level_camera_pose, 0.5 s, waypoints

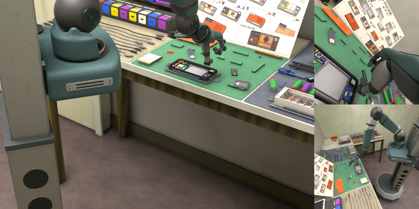R 201 713 1483, 25 97 7, 62 -22 75, 23, tips 17 20 107, 17 73 108, 7 43 74. Base. Camera 767, 0 51 86, 100 0 0
R550678621525597507562478575023t500500500i500500500m500500500 B500500500

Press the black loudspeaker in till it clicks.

R555679625514598515577479561047t499483516i499516517
